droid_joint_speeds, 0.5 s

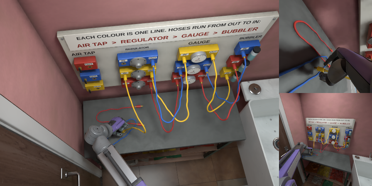R joints -25 78 159 -44 -81 54, 664 137 43, -28 -39 -88, 86 -51 -5, 10, tips 15 28 122, 15 68 123, 7 37 87, -9 31 78, -18 32 70. Torso joints 686. Base. Camera 327 128 1277, 38 -9 -92, -24 -97 0

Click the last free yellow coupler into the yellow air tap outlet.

[0.00, -0.02, -0.004, 0.00, 0.01, 0.01, 0.89, 0.000, 0.000, 0.000, 0.000, 0.000, 0.000, 0.000, 0.000, 0.000, 0.000, 0.000, 0.000, 0.000, 0.000, 0.000, 0.000, 0.000, 0.000, 0.000]
